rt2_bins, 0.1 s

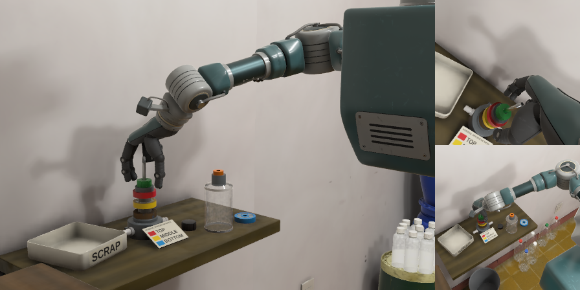R 592 93 122, 4 0 -100, 99 12 4, 63, tips 14 8 125, 24 86 125, 6 86 125, -10 41 61, -22 39 56. Base. Camera -334 798 412, 70 -69 -19, -70 -71 0

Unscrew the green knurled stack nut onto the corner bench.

0 128 128 127 128 127 89 69 128 128 128 128 128 128 128 128 128 128 128 128 128 128 129 128 128 128
